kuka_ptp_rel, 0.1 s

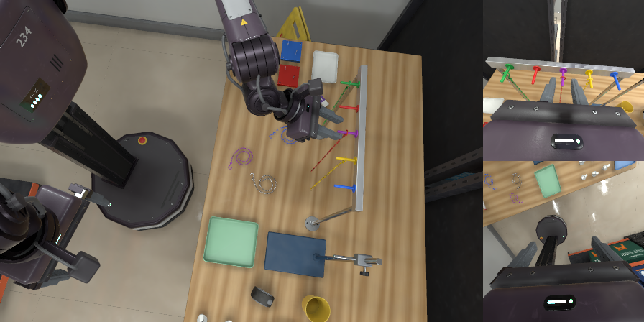R joints -10 141 43 116 -82 55 146, 380 -230 1364, 0 0 -100, 0 -100 0, 110. L joints 97 34 -102 88 -53 -48 145, 722 174 1212, 84 20 -50, 23 -97 0, 30. Torso joints 888. Base. Camera 615 -160 1873, -9 26 -96, 93 37 1

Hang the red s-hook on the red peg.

L: PTP_REL {A1 -0.46, A2 -0.33, A3 -0.62, A4 -1.58, A5 2.00, A6 0.59, A7 -1.51}
